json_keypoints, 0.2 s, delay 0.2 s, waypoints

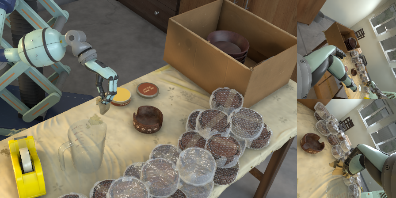R 497 -639 180, 8 -43 -90, 95 -25 20, 0, tips 14 37 125, 22 51 126, 4 50 127, -12 47 121. L 442 46 363, 5 -99 -12, -92 -10 39, 96, tips 15 12 123, 21 -106 124, 4 -106 125, -13 -107 122. Camera 630 -1626 1061, 0 75 -66, 99 7 9
{"right": {"points": [488.2, -587.1, 288.0, 487.8, -636.4, 178.1, 506.8, -641.3, 182.1], "thumb": [14.2, 36.9, 124.5], "index": [21.6, 50.5, 125.7], "middle": [3.6, 50.1, 126.9], "ring": [-12.2, 47.2, 121.4]}, "left": {"points": [435.7, 164.5, 378.3, 388.6, 40.0, 385.9, 494.9, 51.1, 340.9], "thumb": [15.0, 11.9, 123.1], "index": [21.1, -105.6, 124.2], "middle": [4.0, -106.2, 125.3], "ring": [-12.6, -106.9, 121.5]}}

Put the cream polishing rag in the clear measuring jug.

{"right": {"points": [485.9, -645.2, 333.1, 467.2, -697.8, 226.4, 486.3, -703.8, 227.9], "thumb": [21.2, 78.8, 101.5], "index": [18.6, 25.2, 112.6], "middle": [5.5, 34.3, 117.5], "ring": [-12.2, 47.6, 121.3]}, "left": {"points": [435.5, 164.4, 378.7, 388.5, 39.9, 386.2, 494.8, 51.0, 341.3]}}
